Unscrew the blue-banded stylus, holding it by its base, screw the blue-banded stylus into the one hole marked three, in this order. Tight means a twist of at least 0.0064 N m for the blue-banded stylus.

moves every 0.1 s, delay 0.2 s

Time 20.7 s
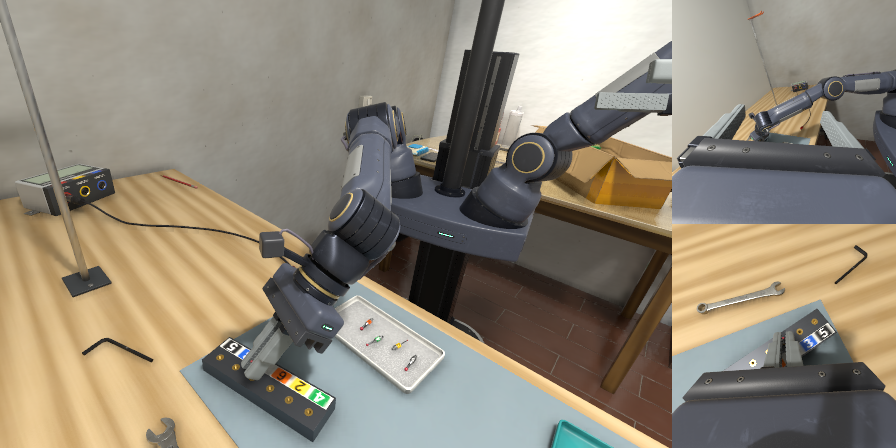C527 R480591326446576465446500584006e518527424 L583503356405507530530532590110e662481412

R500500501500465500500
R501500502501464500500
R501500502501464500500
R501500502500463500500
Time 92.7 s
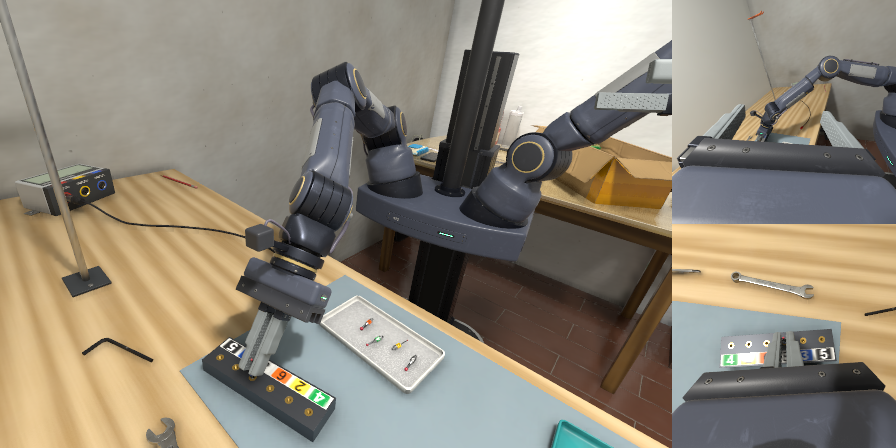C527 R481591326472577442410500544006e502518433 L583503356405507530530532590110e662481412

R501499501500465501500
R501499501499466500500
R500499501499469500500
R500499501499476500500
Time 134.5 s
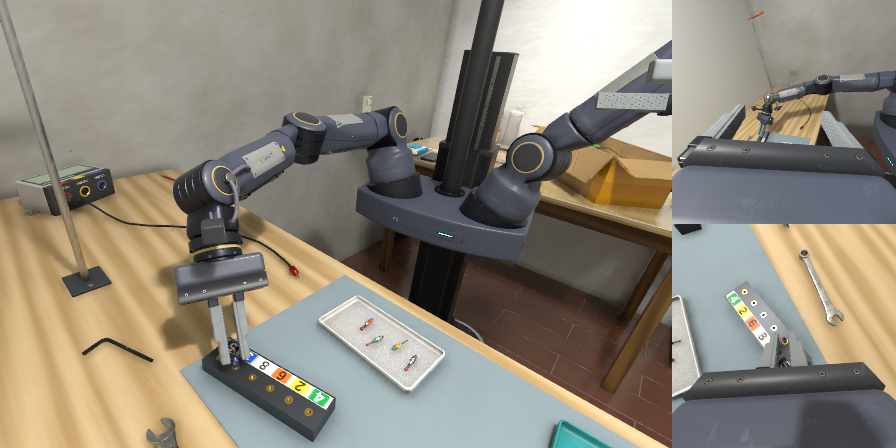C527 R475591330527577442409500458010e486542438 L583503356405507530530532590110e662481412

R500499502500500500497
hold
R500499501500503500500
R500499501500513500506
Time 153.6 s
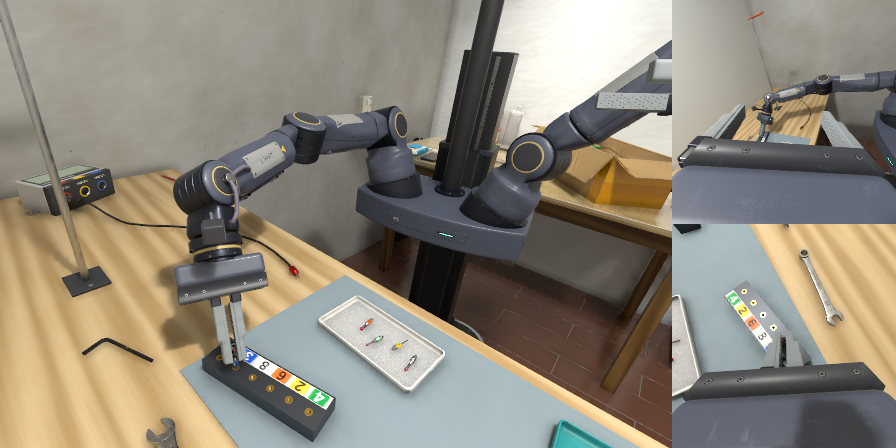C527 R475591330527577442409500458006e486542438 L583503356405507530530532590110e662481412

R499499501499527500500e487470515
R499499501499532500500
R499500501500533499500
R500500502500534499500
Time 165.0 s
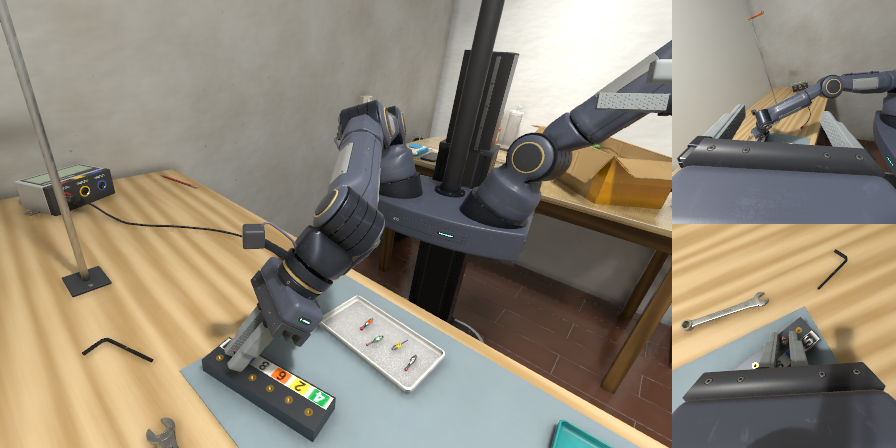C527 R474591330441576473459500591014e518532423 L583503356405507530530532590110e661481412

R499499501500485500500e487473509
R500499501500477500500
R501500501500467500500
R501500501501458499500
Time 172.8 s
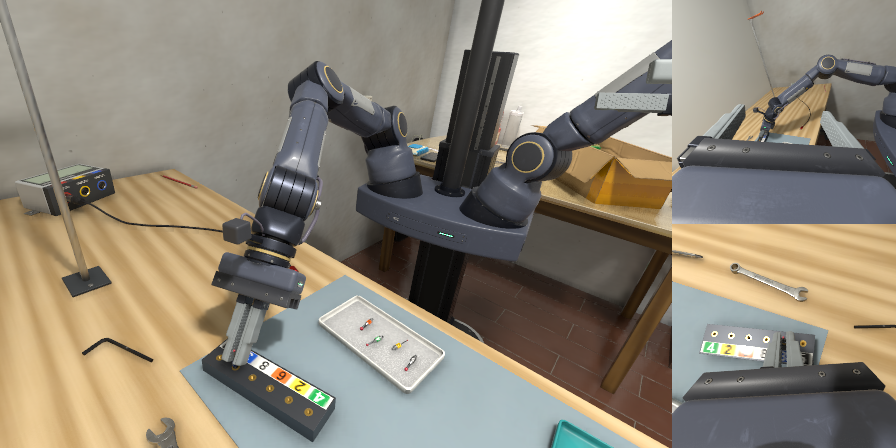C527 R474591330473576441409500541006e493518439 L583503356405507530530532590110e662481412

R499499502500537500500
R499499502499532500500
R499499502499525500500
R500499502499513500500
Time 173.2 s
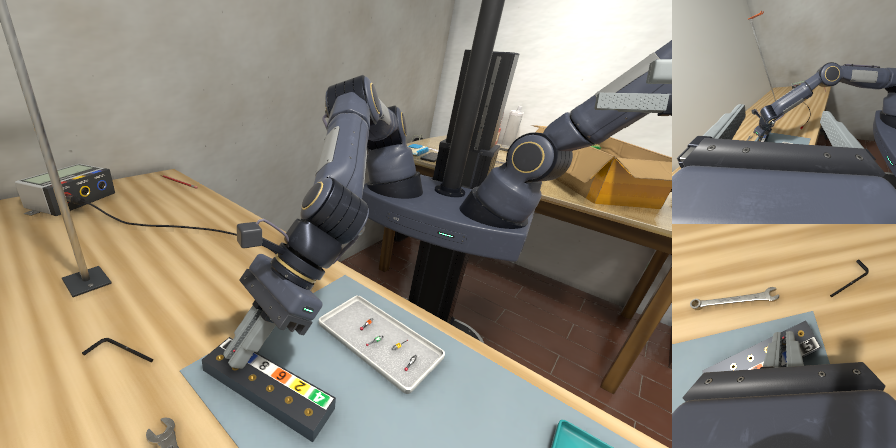C527 R474591330446576464444499583006e511522428 L583504356405507530530532590110e661481412

R500499502
R500499502500500499500
hold
hold
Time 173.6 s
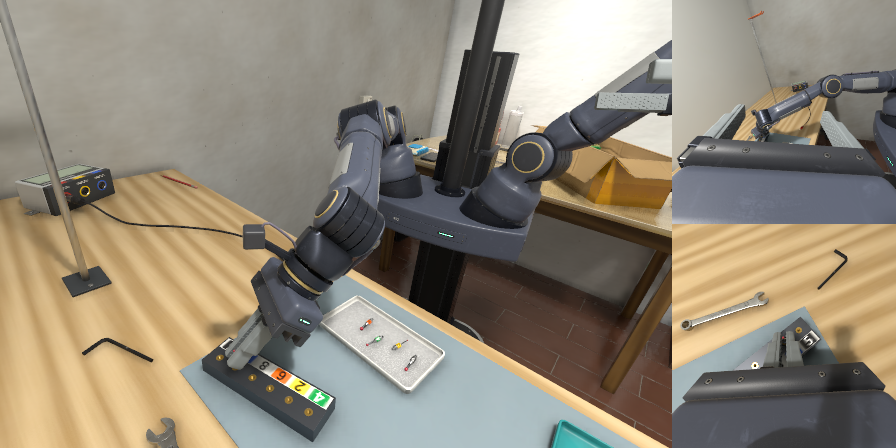C527 R474591330441576473459500591006e518532423 L583503356405507530530532590110e661481412

R500499502500500500510
R500499502500500500508
hold
hold
hold
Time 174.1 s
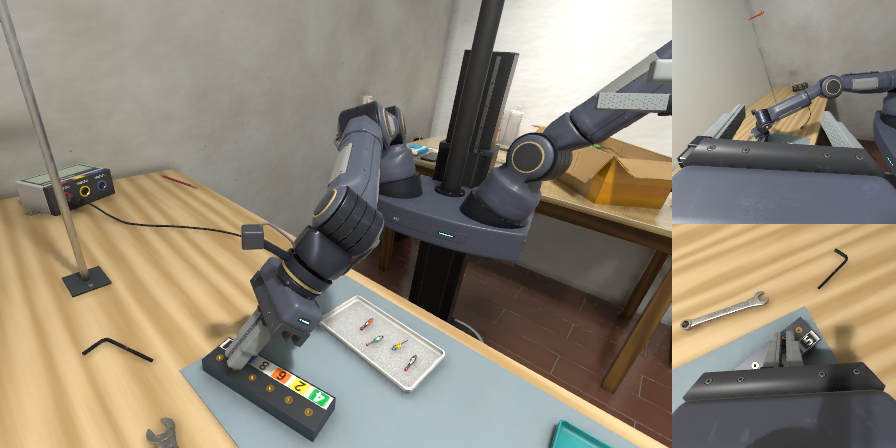C527 R474591330442577473459500591007e518533423 L583503356405507530530532590110e661481412

hold
R500500502500497500500
R499500501500487500500e489476508
R499498501500478500500
R500498502500469500500
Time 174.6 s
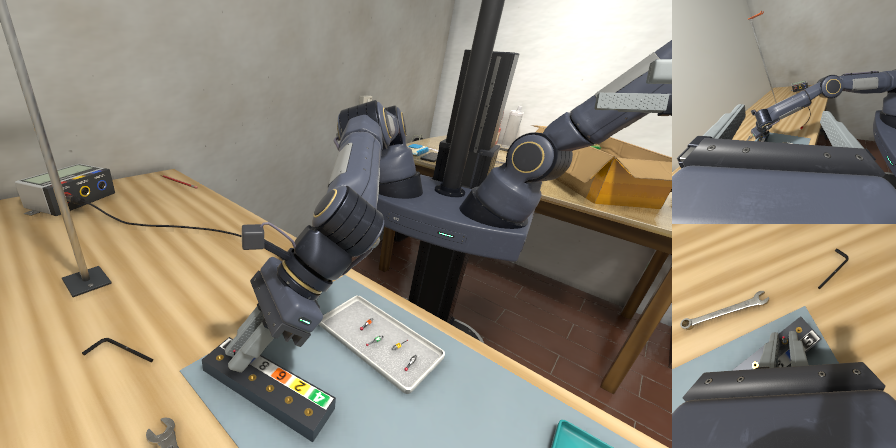C527 R474591330442577472457500590014e517532423 L583504356405507530530532590110e661481412

R502500501500460500500
R501500501500457499500
R501499500499460499500
R501498500499463500500
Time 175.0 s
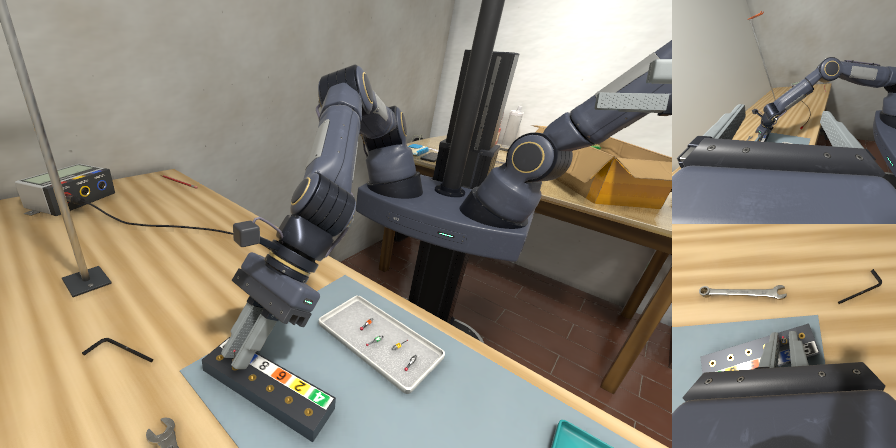C527 R474591330460577450422499562014e505517432 L583503356405507530530532590110e661481412

R501498500500464500500
R500498501500464499500
R499499502499466499500
R499500502499470500500
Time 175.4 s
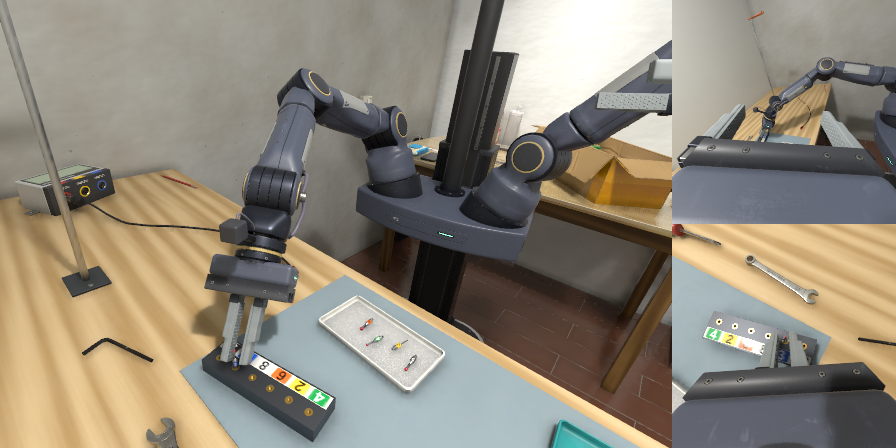C527 R475591330497577436400499503014e482529444 L583503356405507530530532590110e662481412

R501500501500473500500
R502500501500482499500
R502500502499492500496
hold
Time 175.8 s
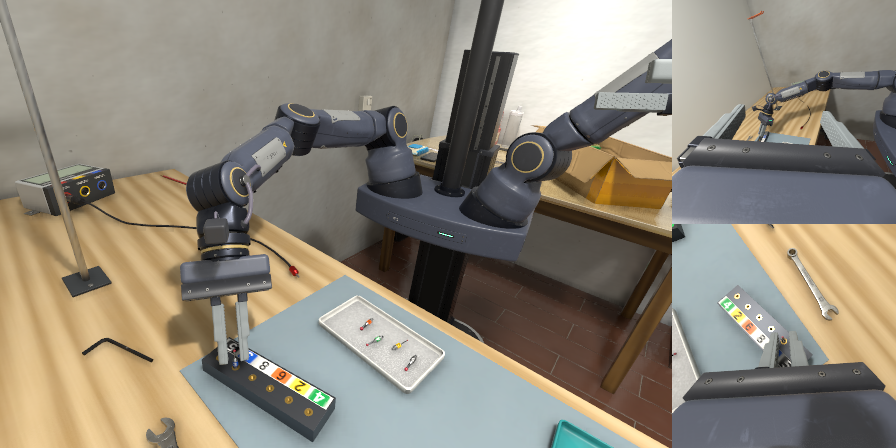C527 R475591330523577440407500464014e483540440 L583503356405507530530532590110e661481412

R499499502500500500500
hold
R500499501500500500497
hold
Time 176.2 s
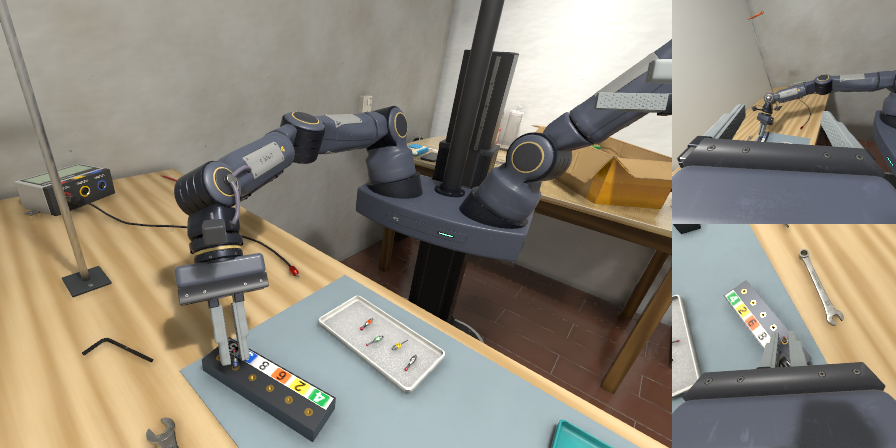C527 R475591330527576441409500458010e485542438 L583503356405507530530532590110e661481412

R500499502500501500497
hold
hold
R500499501500508500506
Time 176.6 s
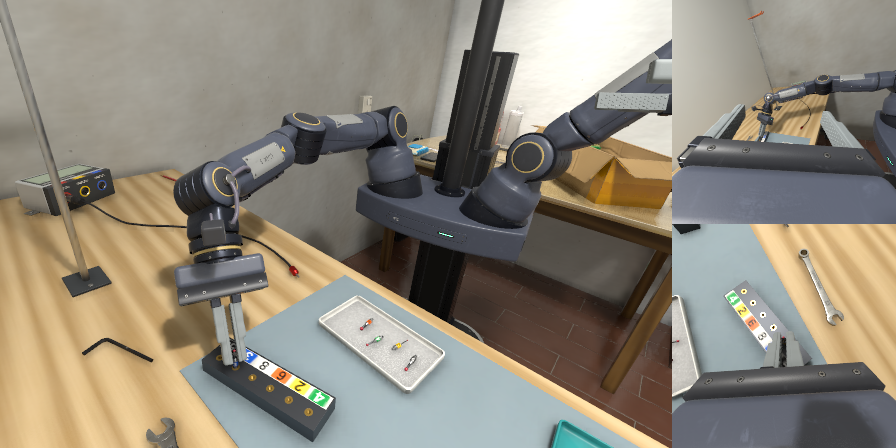C527 R475591330527577442409500458006e485542438 L583503356405507530530532590110e661481412

R500499501500518500500
R499499501500526500500
R499499501500532500500e502463507
R499499502500534499500
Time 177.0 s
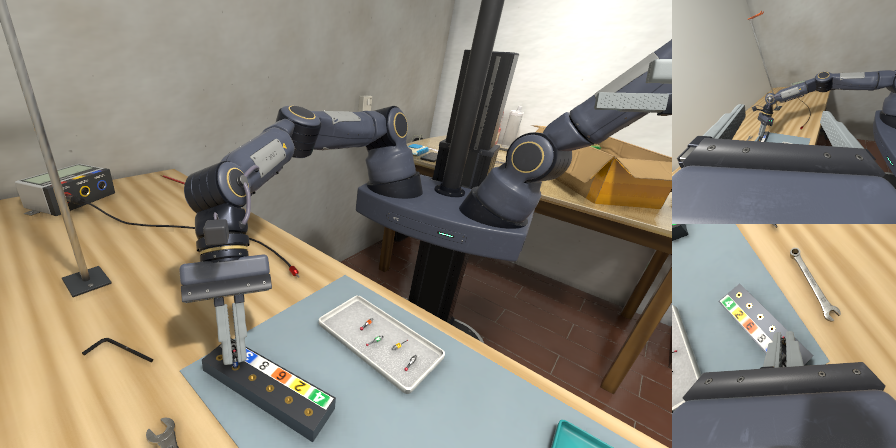C527 R475591330515577438403499476006e481535444 L583503356405507530530532590110e662481412

R500500502500535499500
R500500502500536499500
R499500502500537499500e550480476
R499499502500538499500
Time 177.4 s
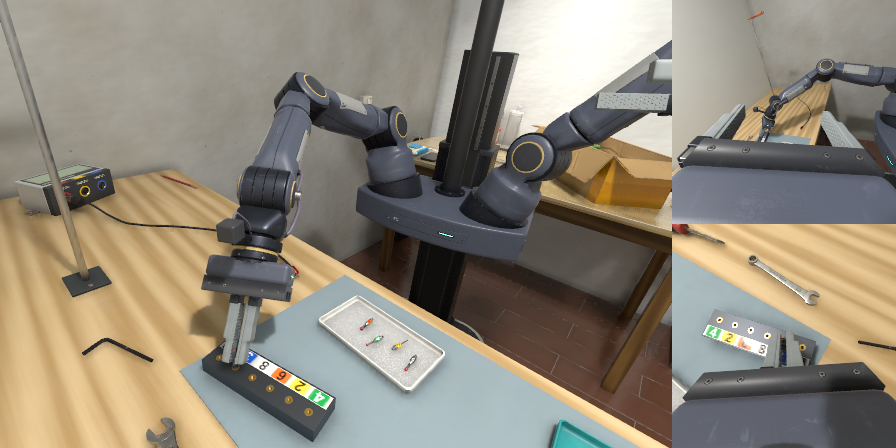C527 R475591330487576437402499520007e487522441 L583503356405507530530532590110e662481412

R499499502500539500500
R499499502500537500500
R499499502499533500500
R499499502499526499500
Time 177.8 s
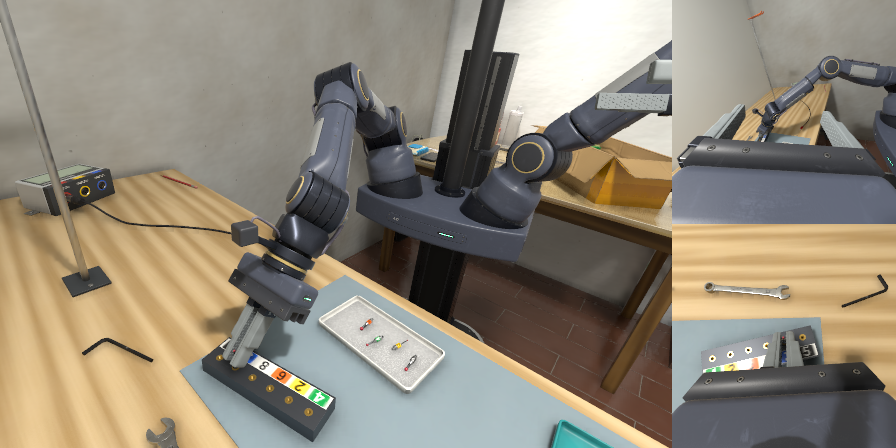C527 R474591330455576454428500569006e508518430 L583504356405507530530532590110e661481412

R500499502499514499500
hold
R500499502
R500499502500500500500
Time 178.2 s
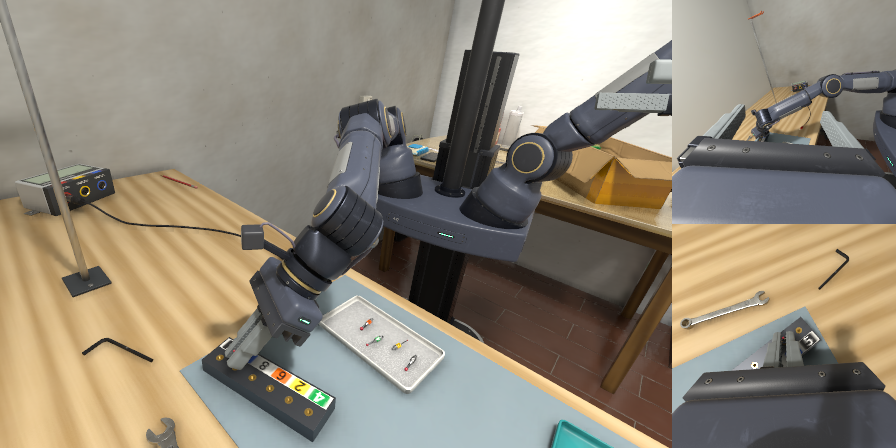C527 R474591330441576473459500591006e518532423 L583503356405507530530532590110e661481412

hold
hold
R500499502500500500510
R500499502500500500508
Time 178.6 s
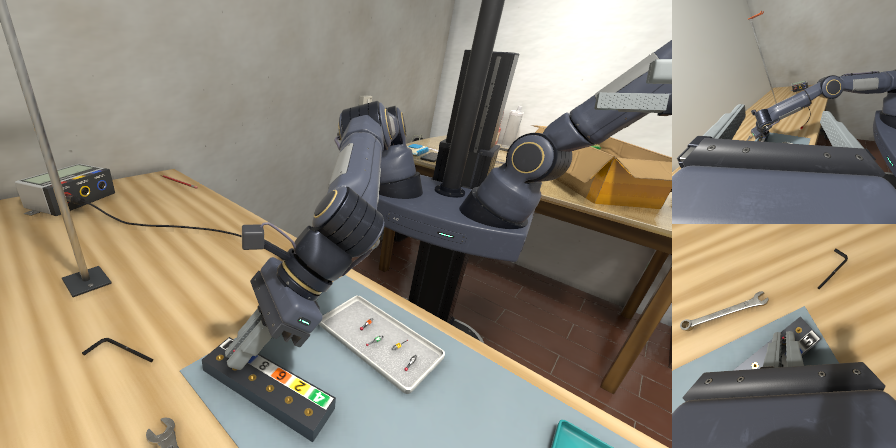C527 R474591330441576473459500591006e518532423 L583503356405507530530532590110e661481412

hold
hold
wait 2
R500499502500498500500
R500499501500488500500
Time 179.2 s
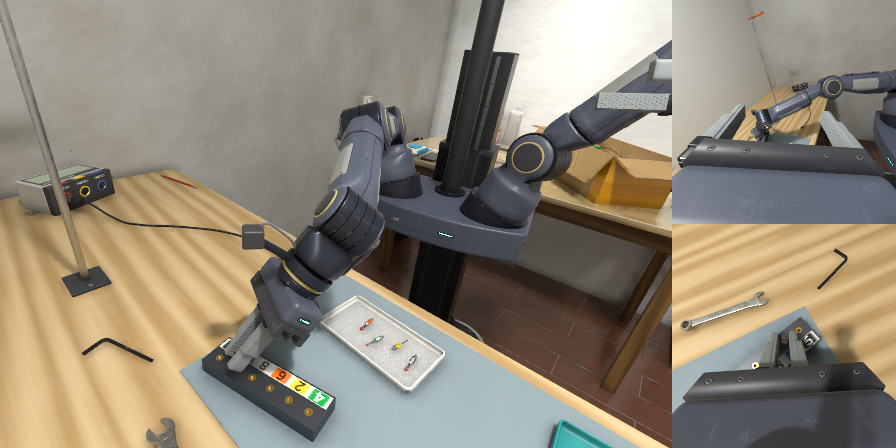C527 R474591330441576473459500591014e518533423 L583503356405507530530532590110e661481412

R499499501500478500500
R499499502500470500500
R501500501500461499500
R502500501500458499500
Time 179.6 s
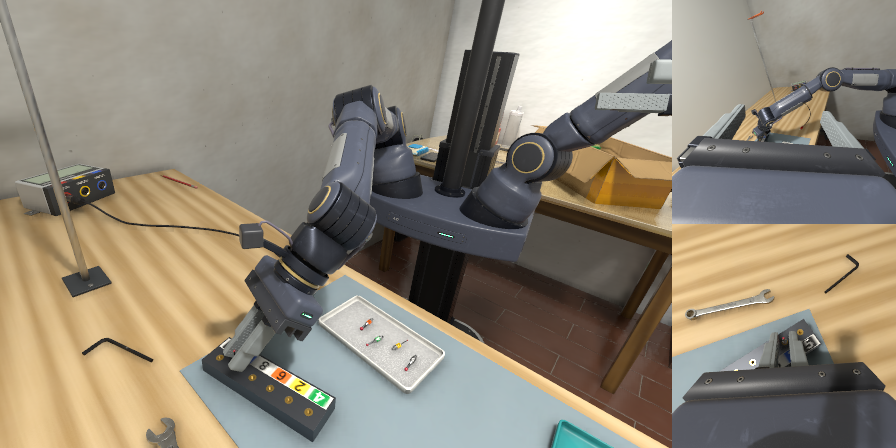C527 R474591330446576464444500583014e513524426 L583503356405507530530532590110e661481412

R501499501500460500500
R502498500500462500500
R501499500499463500500
R500499501499464499500
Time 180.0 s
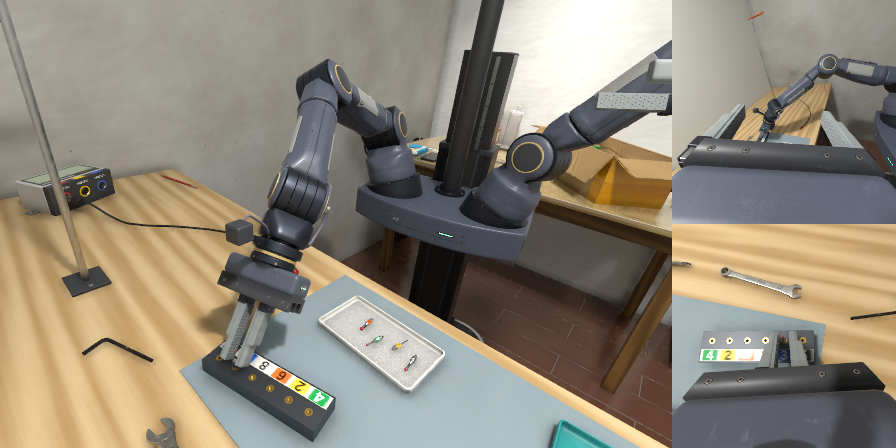C527 R475591330479577439405499531014e489520440 L583503356405507530530532590110e661481412

R499499501500466499500
R499499501500470499500
R500500502500472500500
R501500502499480500500
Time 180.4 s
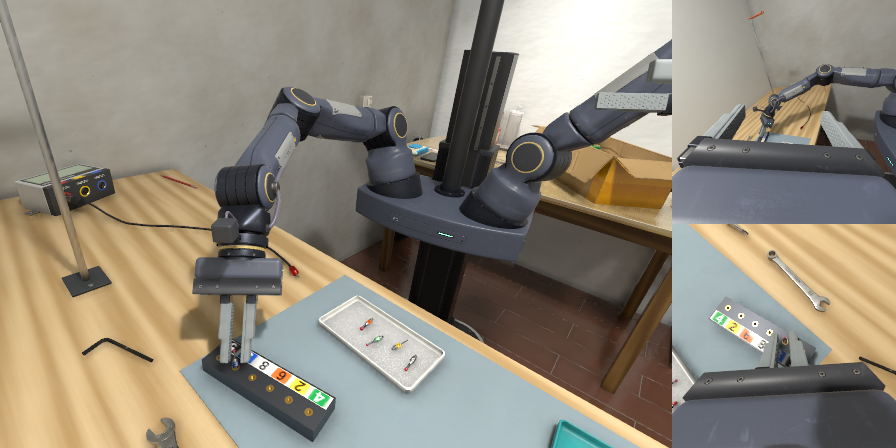C527 R475591330509577437401499486014e481533444 L583503356405507530530532590110e662481412

R502501502499491500496
hold
hold
hold
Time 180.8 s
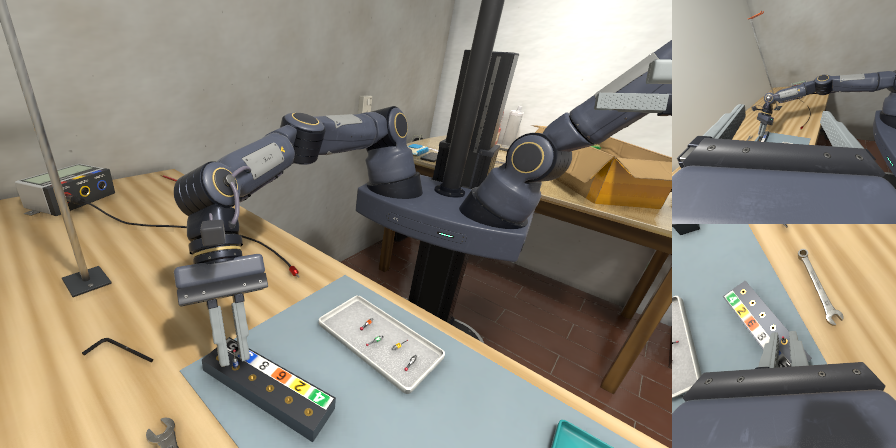C527 R475591330527576441409500458014e485543438 L583504356405507530530532590110e661481412

R500499502500500500497
R500499502500500500497
hold
R500499501500500500497
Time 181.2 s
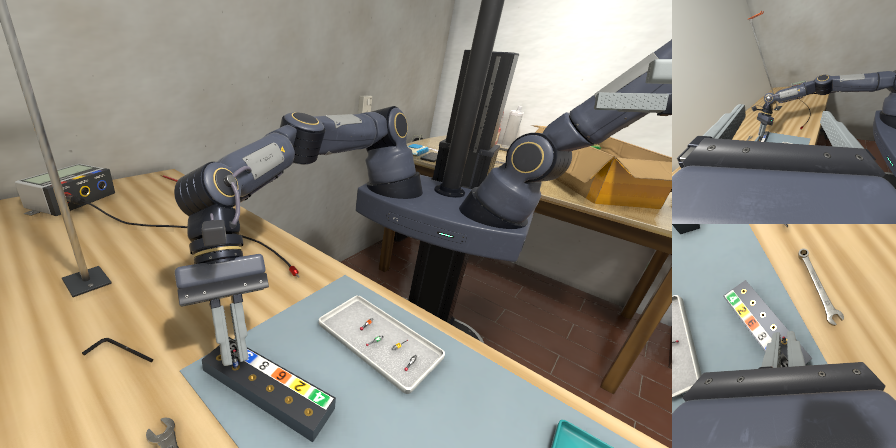C527 R475591330527576441409500458009e485542439 L583503356405507530530532590110e661481412

hold
hold
R500499501500500500506
R500498501500507500500
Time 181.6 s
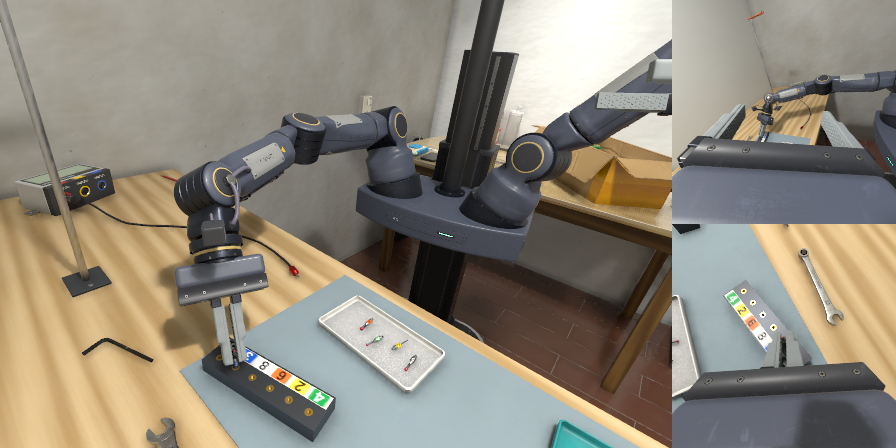C527 R475591330527577442409500458006e486543438 L583503356405507530530532590110e661481412

R500498501500518500500
R499498501499527500500e485470516
R499499501499531500500
R499499502500534499500
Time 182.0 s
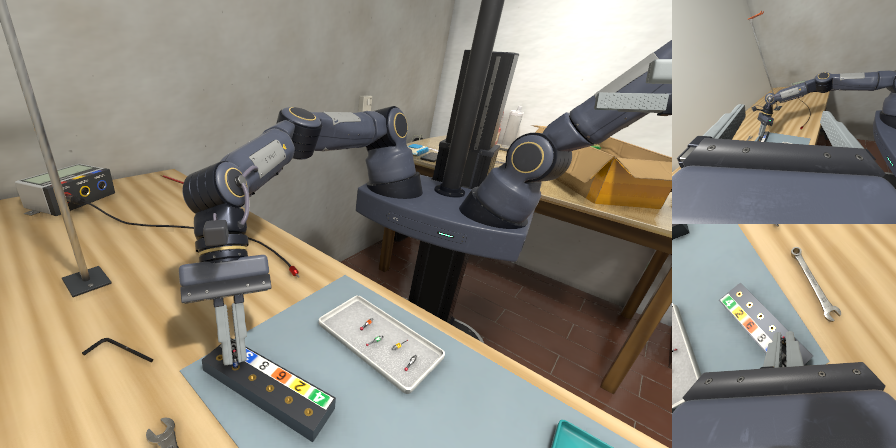C527 R475591330519577439405500470006e482539442 L583503356405507530530532590110e661481412

R500499502500534499500
R500500502500535499500
R499500502500536499500e549479477
R499499502500538499500
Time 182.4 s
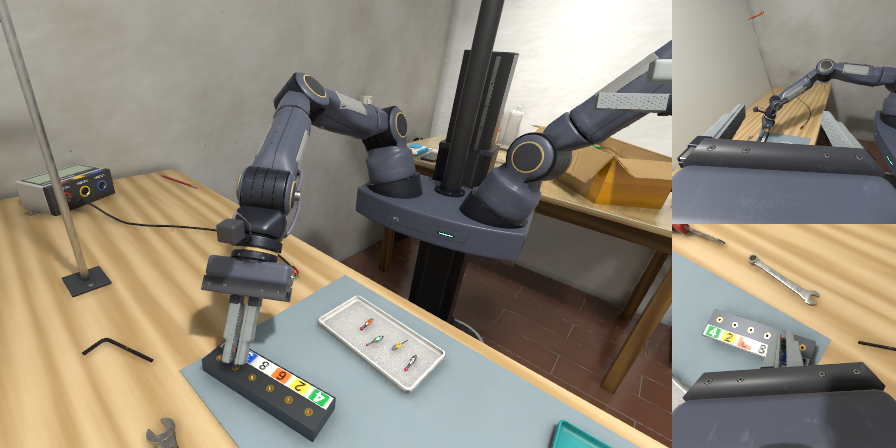C527 R475591330487576437402499519006e487522442 L583503356405507530530532590110e662481412

R499499502500539499500
R499499502500538500500
R499499502500533500500
R499499502499527500500
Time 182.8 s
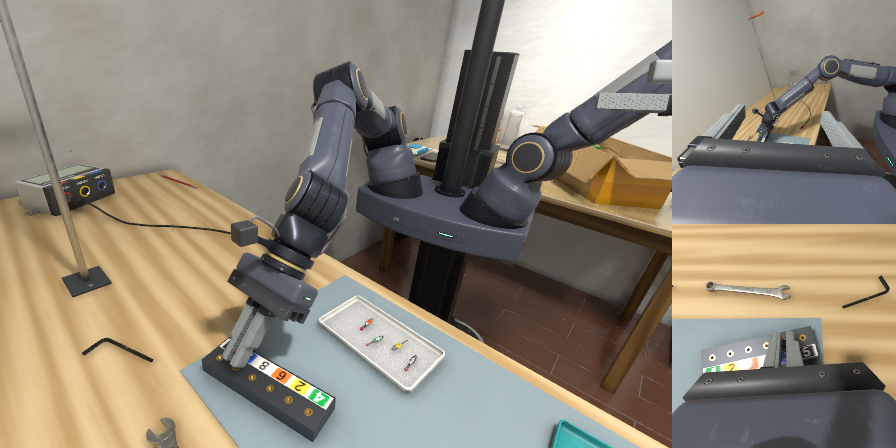C527 R474591330456577453427500568006e507518431 L583504356405507530530532590110e661481412

R500499503499516499500
hold
hold
hold
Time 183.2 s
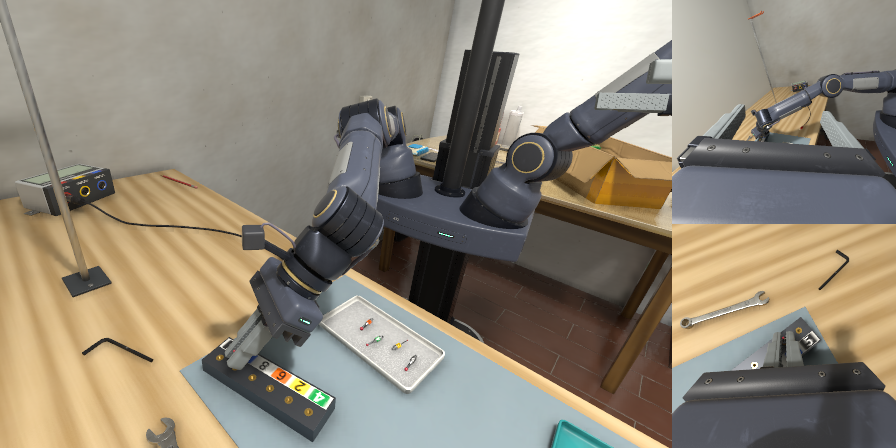C527 R474591330441576473458500591006e518532423 L583504356405507530530532590110e661481412

R500499502500500500510
R500499502500500500508
hold
hold
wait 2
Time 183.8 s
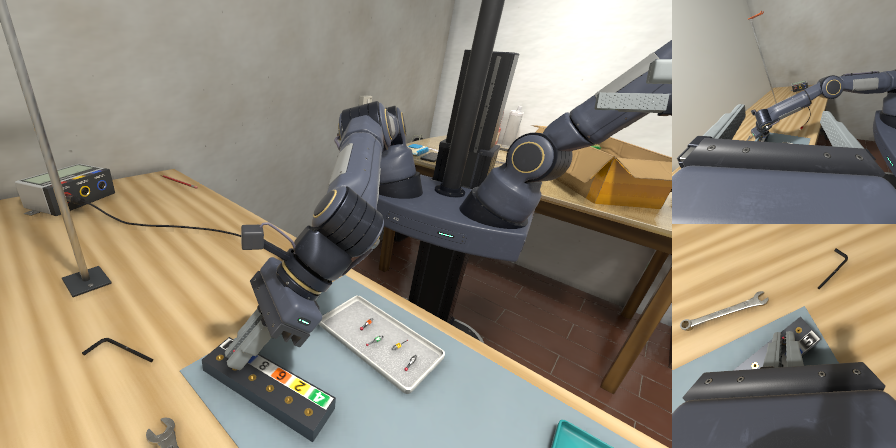C527 R474591330442577473459500591006e518533423 L583503356405507530530532590110e661481412

hold
hold
R500500502500498500500
R500500501500489500500
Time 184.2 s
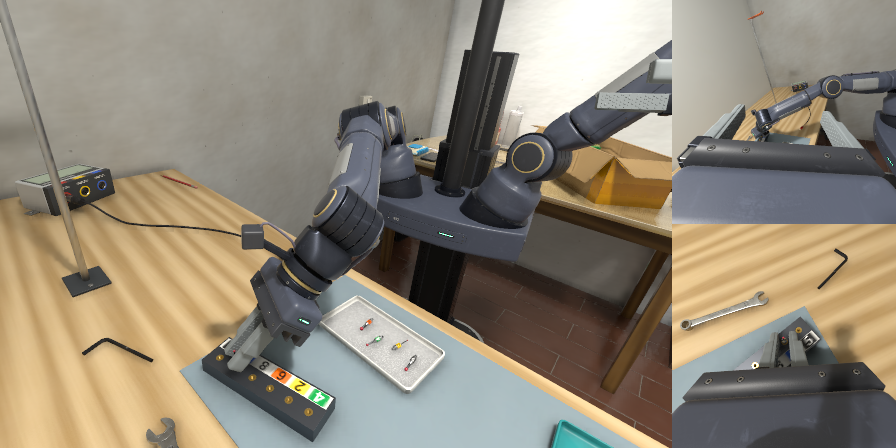C527 R474591330442577473459500591014e518533423 L583503356405507530530532590110e661481412

R499498501500480500500
R499498502500471500500
R501500501500462500500
R502500501500457500500
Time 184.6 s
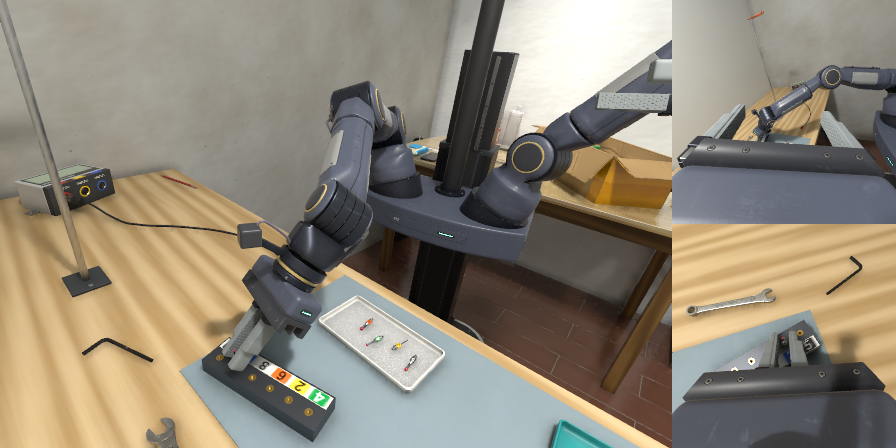C527 R474591330451577459436500576014e510521428 L583503356405507530530532590110e661481412

R502499501500460499500
R501498500500462499500
R501499500499464500500
R500499501499465500500
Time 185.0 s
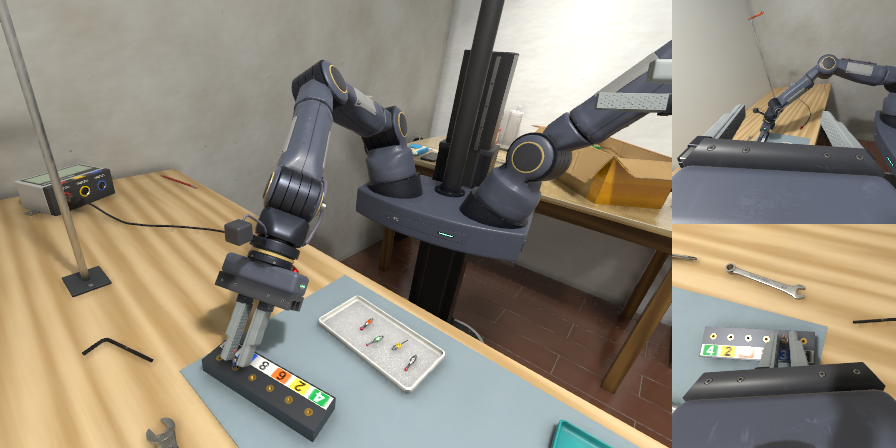C527 R475591330479577440405499532014e495518438 L583503356405507530530532590110e661481412

R499498501500466499500
R499499501500469499500
R500500502499473500500
R502500502499480500500
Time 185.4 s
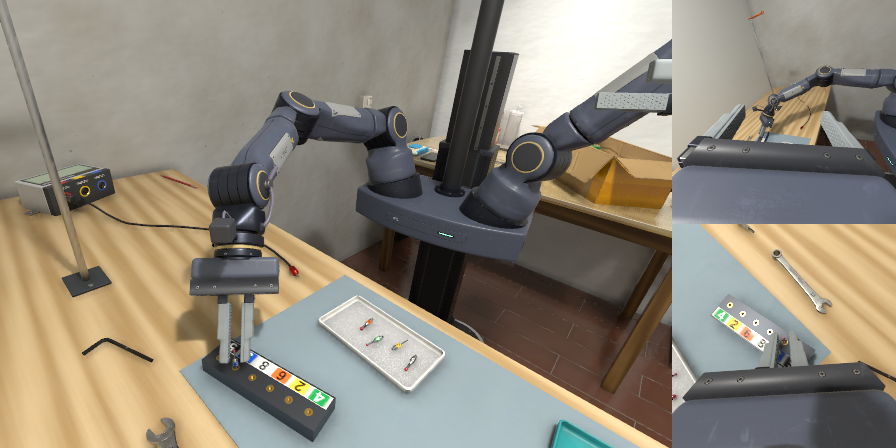C527 R475591330512577437402500480014e481533444 L583503356405507530530532590110e662481412

R502500502500490500500
R501500502500497500496
hold
hold
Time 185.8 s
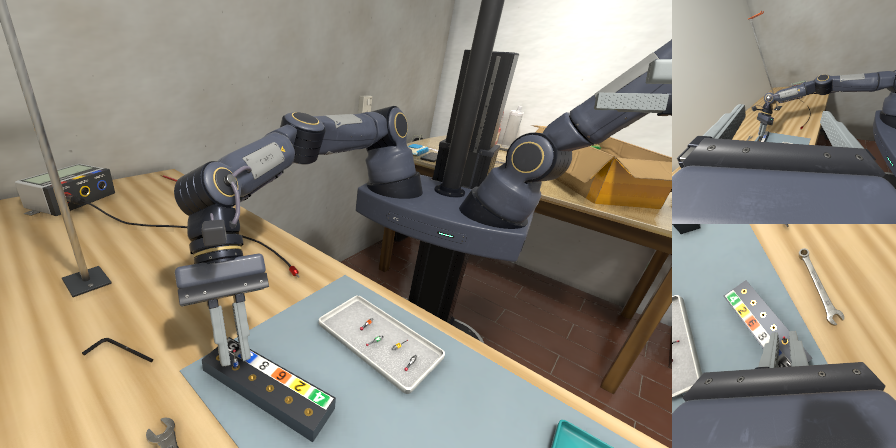C527 R475591330527577442409500458014e485542438 L583504356405507530530532590110e661481412

hold
hold
R500499501500500500497
hold
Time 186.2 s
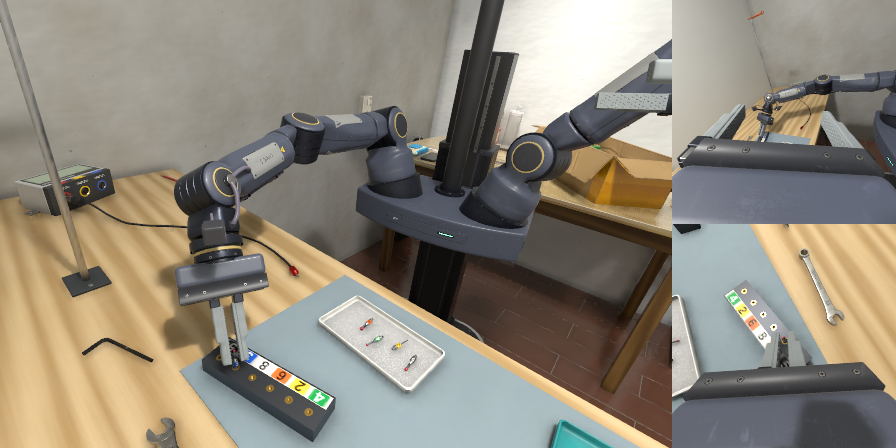C527 R475591330527576442409500458010e485542438 L583503356405507530530532590110e661481412

R500499502500500500497
hold
hold
R500499501500506500506
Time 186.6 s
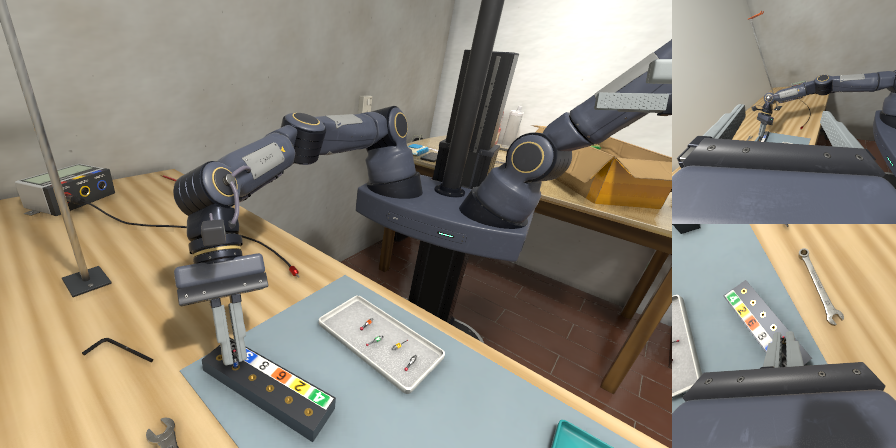C527 R475591330527577442409500458006e486543438 L583503356405507530530532590110e661481412

R500499501500517500500
R499499501499526500500e485471515
R499499501499531500500
R499499501500534499500
